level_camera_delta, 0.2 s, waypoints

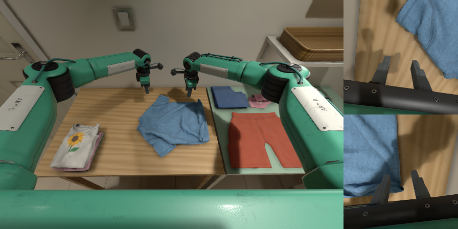R 98 588 611, -1 100 6, -12 -6 99, 40. L -147 582 630, -1 100 7, 13 7 -99, 40. Base. Head 0 53. Camera 693, 0 80 60, 100 0 0

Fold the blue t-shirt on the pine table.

R499500500 L500500500500500500500 B500500473 E499500
